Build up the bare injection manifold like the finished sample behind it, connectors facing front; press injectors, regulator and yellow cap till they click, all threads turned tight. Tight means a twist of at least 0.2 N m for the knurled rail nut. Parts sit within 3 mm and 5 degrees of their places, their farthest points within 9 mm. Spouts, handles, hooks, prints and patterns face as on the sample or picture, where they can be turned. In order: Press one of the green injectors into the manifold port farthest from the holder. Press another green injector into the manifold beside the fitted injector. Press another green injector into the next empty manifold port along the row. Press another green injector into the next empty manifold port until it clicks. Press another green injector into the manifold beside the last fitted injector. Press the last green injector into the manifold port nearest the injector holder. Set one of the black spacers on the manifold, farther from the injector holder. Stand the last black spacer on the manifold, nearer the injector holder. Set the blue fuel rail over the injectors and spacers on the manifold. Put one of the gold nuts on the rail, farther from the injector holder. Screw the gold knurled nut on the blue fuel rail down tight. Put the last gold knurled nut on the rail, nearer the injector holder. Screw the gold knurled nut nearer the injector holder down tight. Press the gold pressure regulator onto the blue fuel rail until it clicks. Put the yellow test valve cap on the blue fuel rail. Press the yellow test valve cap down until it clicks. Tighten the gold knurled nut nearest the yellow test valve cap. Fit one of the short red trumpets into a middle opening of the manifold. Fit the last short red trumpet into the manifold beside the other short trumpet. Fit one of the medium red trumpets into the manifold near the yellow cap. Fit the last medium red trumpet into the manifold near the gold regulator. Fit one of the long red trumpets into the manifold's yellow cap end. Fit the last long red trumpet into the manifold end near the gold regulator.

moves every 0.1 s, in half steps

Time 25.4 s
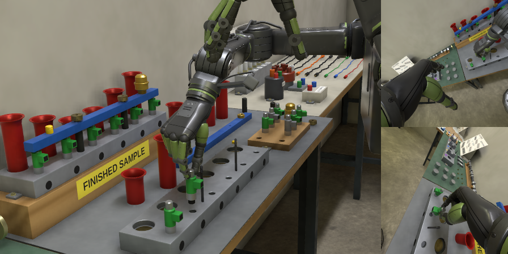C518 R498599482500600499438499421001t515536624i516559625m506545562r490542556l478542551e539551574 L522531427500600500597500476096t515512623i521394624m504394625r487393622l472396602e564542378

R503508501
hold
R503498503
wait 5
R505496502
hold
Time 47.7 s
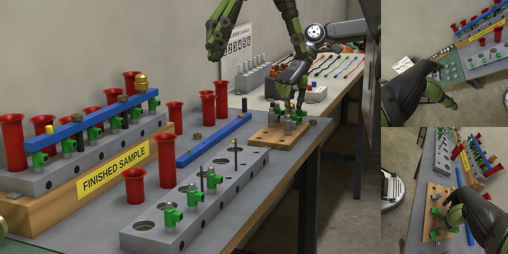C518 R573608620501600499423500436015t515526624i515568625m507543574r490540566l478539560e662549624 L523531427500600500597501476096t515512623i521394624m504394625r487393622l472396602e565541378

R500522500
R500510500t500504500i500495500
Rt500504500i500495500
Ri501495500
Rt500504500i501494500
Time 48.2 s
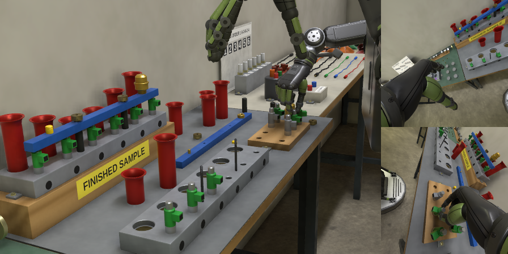C518 R573610620501600499423500436005t515532624i516561626m507543574r490540566l478539560e661549625 L523531427500600500597501476096t515512623i521394624m504394625r487393622l472396602e565541378

Rt500504500i501494500
Rt500502499i500497499
Rt501507498i501492497m500500498r500500499l501501498
Rt501513496i502487495m500500497r500500497
Rt501514495i502487495m500500497l501500497
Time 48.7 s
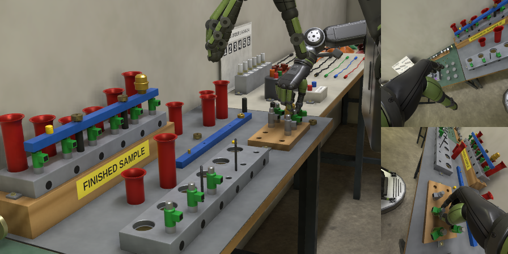C518 R573610620501600499423500436002t515534624i516558625m507543572r490540564l479540558e661549625 L523531427500600500597501476096t515512623i521394624m504394625r487393622l472396602e565541378

Rt501515495i502486495m500500497r500500497l500500497
R498494501m500500497r500500497
R498486501m500500497r500500497l500500498
R500466500m500500497r500500497l501501498
R499444498
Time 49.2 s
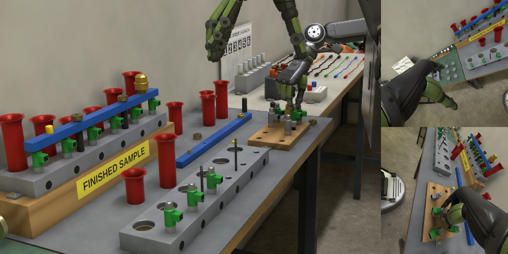C518 R573606620501600499423500437002t515534624i516558625m507544567r490540559l479540554e662548624 L523531427500600500597500476096t515512623i521394624m504394625r487393622l472396602e565541378

R495420493m500500497r500501497l500501498
R489408483
R474416456m500500497l500500498
R456430427500498500500
R444452406500496500500t502514496m500501498r499501499l500501499e445504535
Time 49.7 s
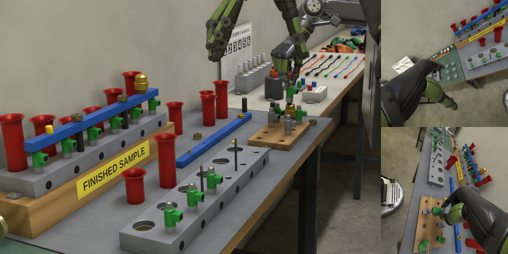C518 R567585609500600500423501436002t515534624i516558625m507544564r490541557l479541552e658548626 L523531427499600500597501476096t515512623i521394624m504394625r487393622l472396602e565541378

R439470395500494500500e421504540
R436480392500494500500
R436482392498492501500r500502499
R437484389498492501500
R436484387498492501500
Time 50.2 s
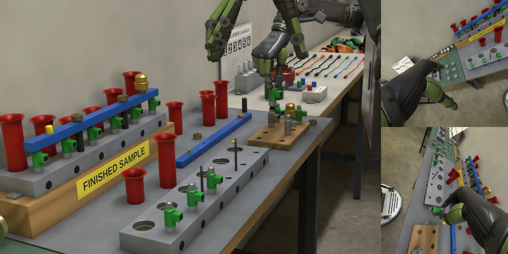C518 R550580580501600501428501431002t515534624i516558626m507545563r490543556l478542551e631548637 L523531427500600500597501476096t515512623i521394624m504394625r487393622l472396602e565541378

R437484389500492500500
R438482391500492500500e347488494
R437482389498492501500
R437482389498492501500
R440484390499492503500
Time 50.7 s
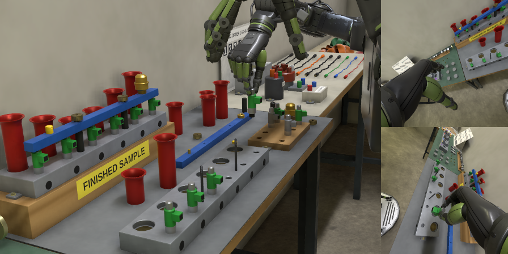C518 R533576550501600501433501425002t515534624i516558626m507545563r490543556l478542551e590545634 L523531427500600500597500476096t515512623i521394624m504394625r487393622l472396602e565542378

R440488390499492503500e371482435
R440500392500494500500e383484428
R445516399500496500500e399494424
R457542418499496503500e426516437
R469568443e453534456
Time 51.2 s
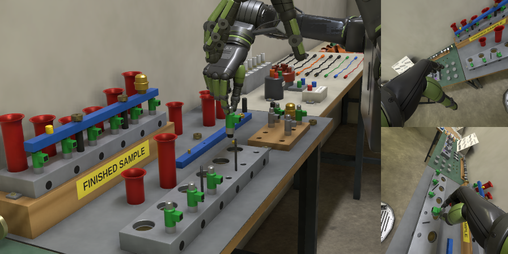C518 R519581524500600501437501422002t515534624i516558626m507545563r490543556l478542551e561544615 L522531427500600500597500476096t515512623i521394624m504394625r487393622l472396602e565541378

R485582474e477544481
R498586494498500501500e497548497
R503570503e503540503
R501548504
R501524504
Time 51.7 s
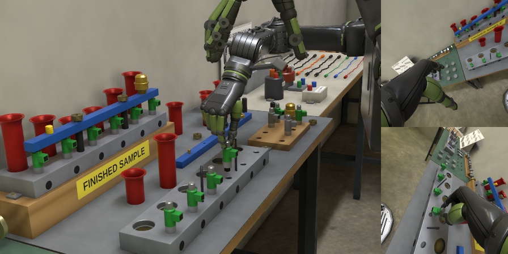C518 R518599522500600500437500422002t515534624i516558626m507545563r490543556l478542551e558554613 L523531427500600500597500476096t515512623i521394624m504394625r487393622l472396602e565541378

R503510501
hold
hold
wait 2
R503498503
R506498504
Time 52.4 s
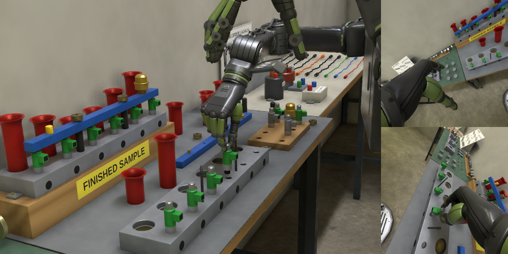C518 R518600522500600500437500422002t515534624i516558626m507545563r490543556l478542551e559555613 L522531427500600500597500476096t515512623i521394624m504394625r487393622l472396602e565541378

hold
hold
hold
R503502501497500499500
R503508501495498498500
R503516501
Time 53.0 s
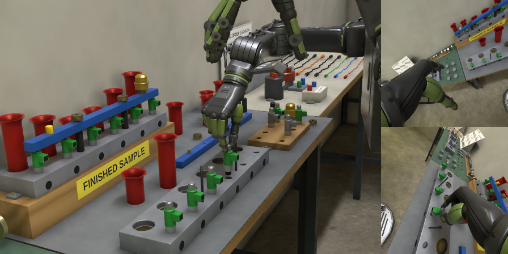C518 R518601522501600498438499422002t515534624i516558626m507545563r490543556l478542551e559556614 L522531427500600500597500476096t515512623i521394624m504394625r487393622l472396602e565541378

R503522501
R503516501
R503508501
hold
hold
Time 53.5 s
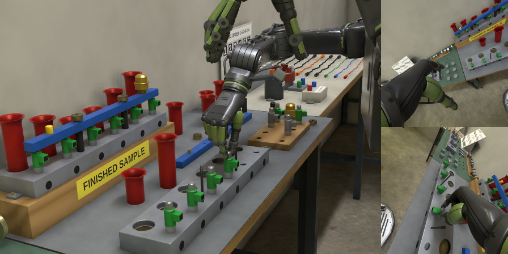C518 R518605522501600498438499421002t515534624i516558626m507545563r490543556l478542551e560558614 L522531427500600500597500476096t515512623i521394624m504394625r487393622l472396602e565541378

hold
R503500501
R501504502500502500500
R503510501
R503516501
R503522501
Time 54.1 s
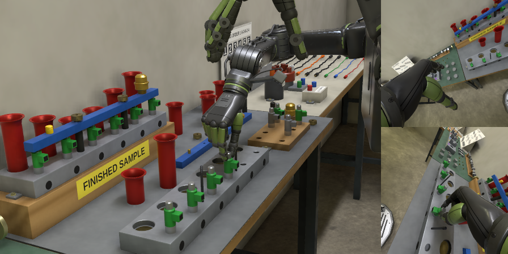C518 R518606521500600497437498422002t515534624i516557625m507545563r490543556l478542551e560559614 L523531427500600500597500476096t515512623i521394624m504394625r487393622l472396602e565541378

R503528503
R504534505
R502538506
R503536503t501512497i502490497
Rt501507498i501494498m500500502r500499502l500500501
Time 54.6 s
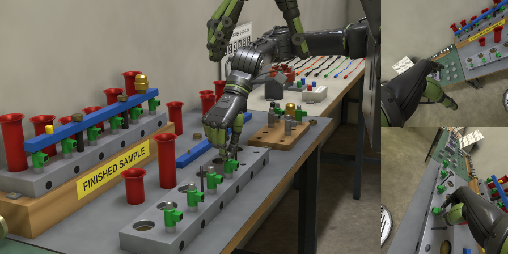C518 R518606521499600497437497422002t515533624i516557625m507545563r490543556l478542551e560560614 L523531427499600500597501476096t515512623i521394624m504394625r487393622l472396602e565542378

Rm500500503r500499503l501499502
hold
Rm500499503r500499502l501499502
R504524505
R504514505
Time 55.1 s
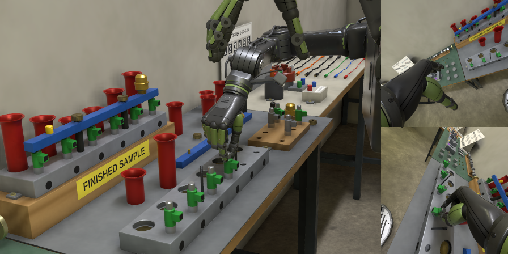C518 R518606521500600497437498422002t515533624i516557625m507544567r490541559l479540554e560560614 L523531427499600500597501476096t515512623i521394624m504394625r487393622l472396602e565542378

R503506503
R503500503t501506499i501495499r500500501
R503498503t500502500i500498500r500500501
Rt500499500i500501500r500500499
Rt500497499i500503499r500500499
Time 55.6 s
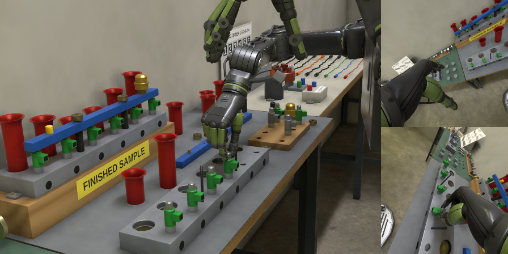C518 R518606522501600498437499422005t515531624i516558625m507544567r490541560l479540554e560559614 L522531427500600500597500476096t515512623i521394624m504394625r487393622l472396602e565541378

Rt500495499i500505499
Rt500493500i499510500m500500502r500500502l500500502
Rt500496501m500500505r500498503l500500503
R503496501m499500505r500498503
R503492501m499499503r500499503
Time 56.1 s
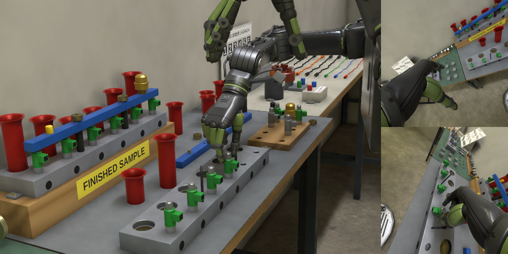C518 R518606522501600498437499422016t515525624i515569625m506543572r490539563l479540557e560559614 L522531427500600500597500476096t515512623i521394624m504394625r487393622l472396602e565541378

R503484501m500500502l500500502
R503464501r500500502e495472498
R503444503m500501501
R510436515r500501501l500499501
R522442534500498500500r500501501
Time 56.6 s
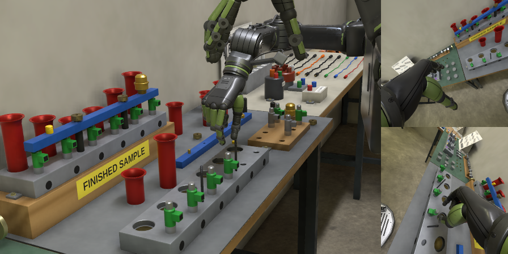C518 R519594524501600498437499422016t515525624i515569625m506544574r490540565l478540559e560553615 L522531427500600500597500476096t515512623i521394624m504394625r487393622l472396602e565542378

R539464566500496500500
R554482593500494500500
R564494608500490500500
R566496614500488500500
R567498616502486499500e634498557
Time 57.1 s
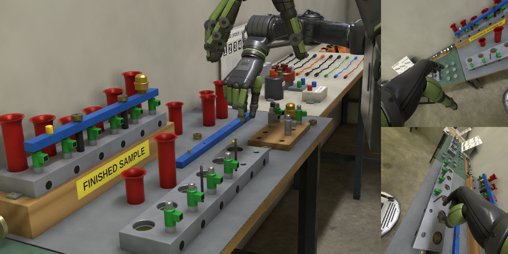C518 R534591550501600498444499417016t515525624i515569625m506544574r490540566l478539559e585552632 L523531427500600500597500476096t515512623i521394624m504394625r487393622l472396602e565542378

R567500616501482497500e637496543
R567498616500480500500e638496528
R565500616500480500500e633494515
R565498616502480499500
R565498616502480499500
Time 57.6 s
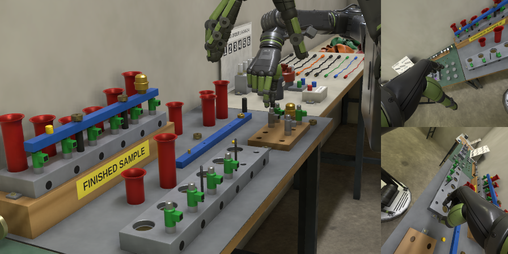C518 R551590580501600499459499409016t515525624i515569625m506544574r490540566l478539559e621550638 L523531427500600500597500476096t515512623i521394624m504394625r487393622l472396602e565541378

R565500616502480499500
R565500616502480499500
R565500616501482497500
R565500616501484497500e558496484
R565504616502486499500e545500484
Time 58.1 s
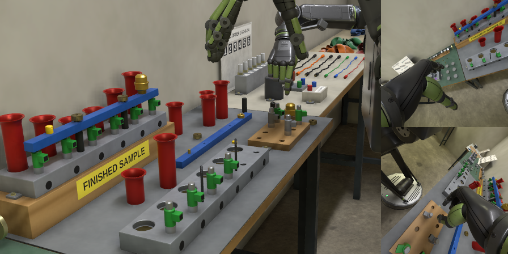C518 R568590611501600499474500403016t515525624i515569625m506544574r490540566l478539559e643547634 L523531427500600500597500476096t515512623i521394624m504394625r487393622l472396602e565542378

R562512615502488499500e535500486
R555524603501490497500
R546536585501494497500
R530540555
R513538527502498499500
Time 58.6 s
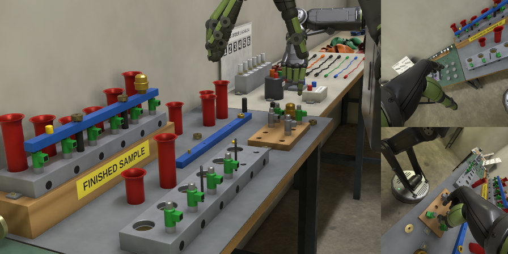C518 R580597631501600499480499402016t515525624i515569625m506544574r490540566l478539559e649546631 L523531428500600500597501476096t515512623i521394624m504394625r487393622l472396602e565542378

R504526509
R499512503
hold
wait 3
R499500498
R497500497
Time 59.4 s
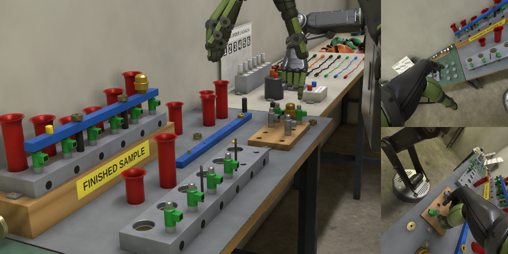C518 R580601633501600500480500402016t515525624i515569625m506544574r490540566l478539559e649546631 L523531427500600500597500476096t515512623i521394624m504394625r487393622l472396602e565542378

hold
hold
R499498498
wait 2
R500502500
R498506501
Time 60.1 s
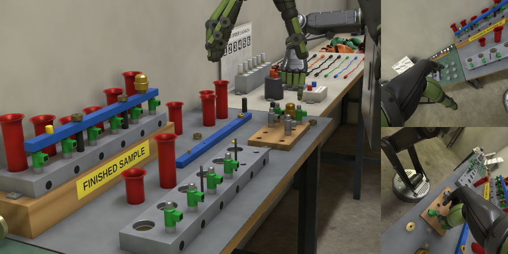C518 R580601632501600500480500402016t515525624i515569625m506544574r490540566l478539559e649546631 L523531427500600500597500476096t515512623i521394624m504394625r487393622l472396602e565542378

R498518501
R498530501500502500500
R500536500
R500534500t500505500i500496500
R500524500
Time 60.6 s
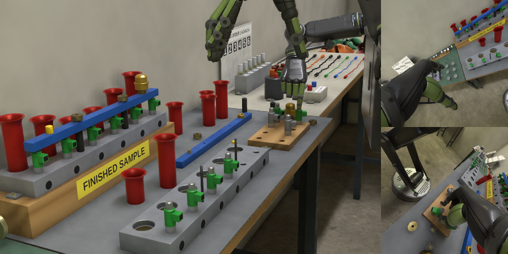C518 R580610632501600499480500402013t515528625i515567625m506544574r490540566l478539559e648546632 L523531427500600500597500476096t515512623i521394624m504394625r487393622l472396602e565542378

R500512500t500505500i500496500
Rt500505500i500496500
Rt500504500i500496500
Rt500505500i500495500
Rt500505500i500495500
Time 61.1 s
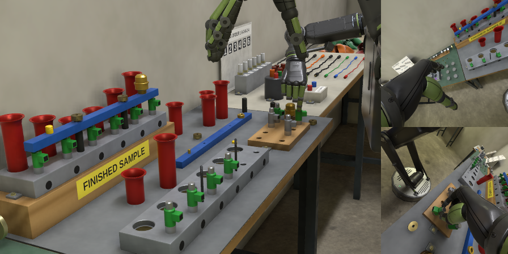C518 R580611633501600500479500402004t515534625i515562625m506544574r490540566l478539559e648546632 L523531427500600500597500476096t515512623i521394624m504394625r487393622l472396602e565542378

Rt500503500i501495500
Rt501504498i501495498
Rt501510496i502491496m500500497r500500498l501500498
Rt501515495i502487495r500500497
Rm500500497l501500497
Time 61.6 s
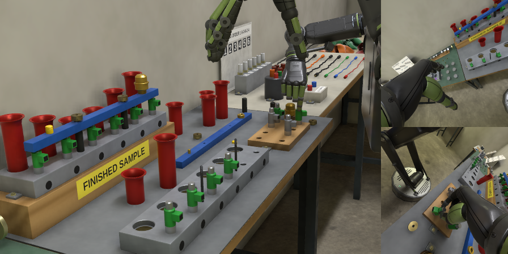C518 R580611633501600500479500402001t515536624i516560625m506544571r490540563l479539558e648546632 L523531428500600500597500476096t515512623i521394624m504394625r487393622l472396602e565542378

R498494501m500500497r500500497
R497486499m500500497r500500497l500500498
R495466498t502513495m500500497l500500498
R488446492m500500497r500500497l500501498
R466436473500504500500
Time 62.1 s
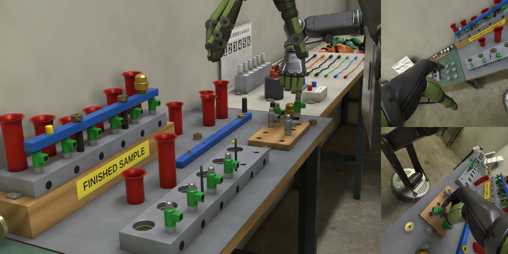C518 R578602632501600500479500402001t515536624i516560625m506544567r491540559l479540554e648546632 L523531428500600500597500476096t515512623i521394624m504394625r487393622l472396602e565542378

R439434449500506500500m500500497r499501497l500501498
R419446426500508500500
R414462411500512500500m500500497l500501498
R417476404499516498500
R421484398498518501500m500501499r500501499
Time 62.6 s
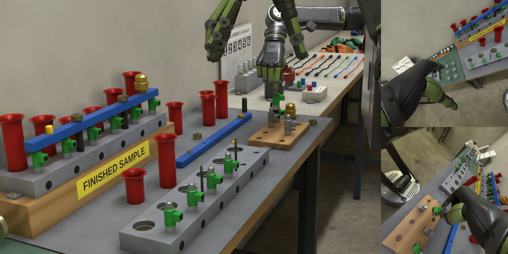C518 R557592610502600500469501405001t515536624i516560625m507544563r490541557l478541552e636548636 L523531427500600500597500476096t515512623i521394624m504394625r487393622l472396602e565542378

R425492392498520501500
R428494389498522501500
R434496386499522503500t502512496r500502499
R437496383499522503500e414504506
R442496381500522500500e403496499
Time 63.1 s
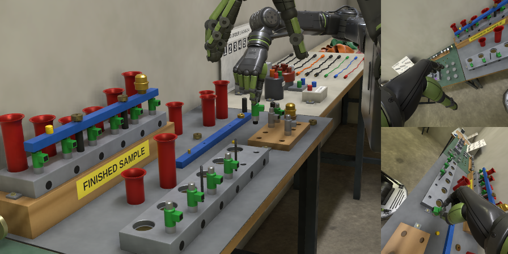C518 R539590580501600500451500413001t515536624i516560625m507545563r490543556l478541551e616551638 L523531427500600500597500476096t515512623i521394624m504394625r487393622l472396602e565541378

R449496380501520502500
R456502378499516503500
R462508377498514501500
R473520388498512501500
R483532403499508503500
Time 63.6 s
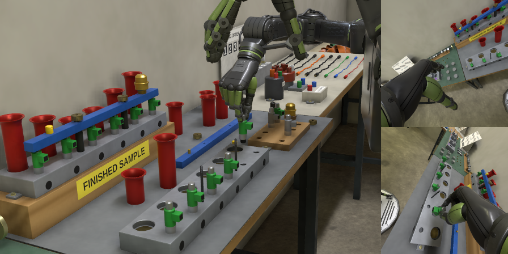C518 R529593548501600500440500420001t515536624i516560625m507545563r490543556l478541551e587551633 L522531427500600500597500476096t515512623i521394624m504394625r487393622l472396602e565541378

R492538436
R501536470500502500500
R503524492
R504512500t502508498i501491497
Rt502504499i501495498e500492500
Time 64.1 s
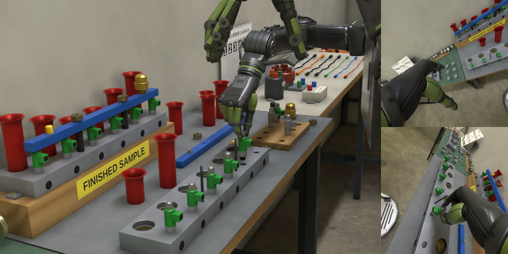C518 R529600542501600500439500421002t515536624i516560625m507545563r490543556l478541551e579555629 L523531427500600500597500476096t515512623i521394624m504394625r487393622l472396602e565541378

Rm500500501r500499501
Rl500500501
Rm500499501r500499502
hold
hold
R503498503
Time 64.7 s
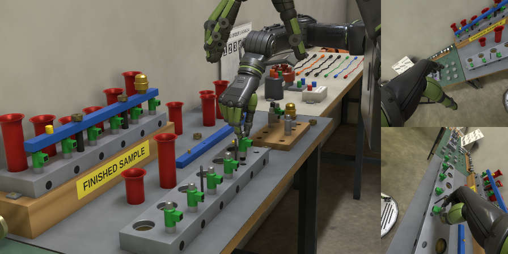C518 R528600542501600500439500421002t516535624i516560625m507544564r490542558l478541552e579554629 L523531427500600500597500476096t515512623i521394624m504394625r487393622l472396602e565542378

R506498504
hold
R503498501
hold
hold
R501504502501496502500t499506499m500500501
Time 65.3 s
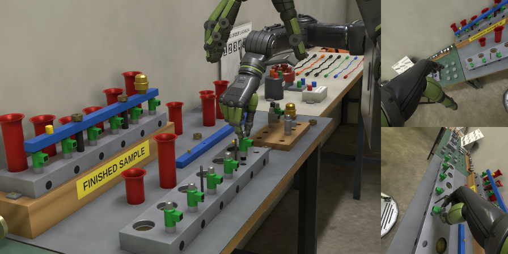C518 R529600542501600500439500421002t516535624i516560625m507544564r490542558l478541552e579554629 L522531427500600500597500476096t515512623i521394624m504394625r487393622l472396602e565542378

R501510502501492502500
R503518501
R502522499502498499500
R503516501
R503512503t501507498i500494499
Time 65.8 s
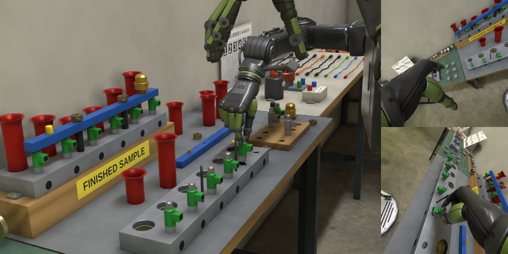C518 R529603542500600500442500419002t515535625i516560624m507544565r490542558l478541552e579556629 L523531427500600500597500476096t515512623i521394624m504394625r487393622l472396602e565542378

Rt502508497i501493499m500500499r500501499
Rt502510496i501492498l501500499
Rt502512496i501491497m500501498
Rt502514495i501491497r499500499l500500499
R501510504t502516495i502490497
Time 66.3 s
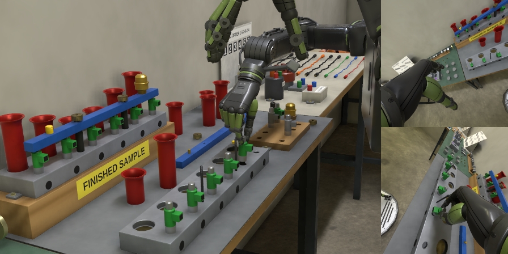C518 R529604542499600500442500419002t515534624i516558624m507545563r490543557l478541551e579556629 L523531427500600500597500476096t515512623i521394624m504394625r487393622l472396602e565542378

R501504504t502515495
R501498504r500501499
R501490504t502515495
R503482501
R503480501t501509497i500492497
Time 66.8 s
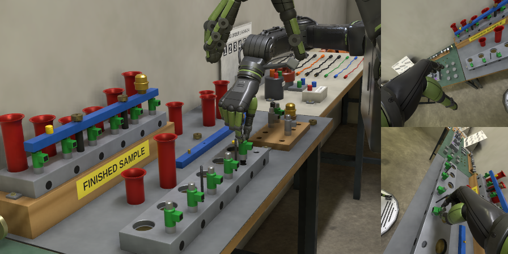C518 R529602542500600501442501419001t516536624i516560625m507545563r490543556l478541551e579555629 L522531427500600500597500476096t515512623i521394624m504394625r487393622l472396602e565542378

R503486501t501505499i500495499
R503492501m500500501r500499501l501500501
hold
Rm500499502r500499501
hold
R503498501498500501500
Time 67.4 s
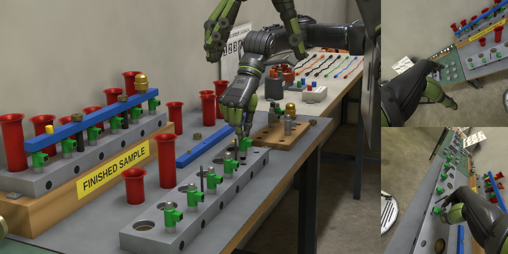C518 R529600542500600501442501419002t516535624i516560626m507544565r490542557l478541552e578554629 L522531427500600500597500476096t515512623i521394624m504394625r487393622l472396602e565542378

R503502503494504502500
R504508505488508503500
R503518503490508502500
R503524503
R503518501498502501500
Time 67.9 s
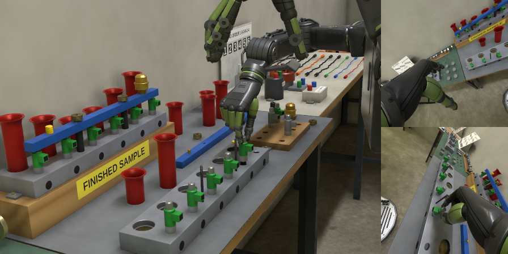C518 R529604542499600495438495422002t516535624i516560626m507544565r490542557l478541552e582557630 L523531427500600500597500476096t515512623i521394624m504394625r487393622l472396602e565542378

R501508502
hold
hold
R503498501
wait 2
R502502499
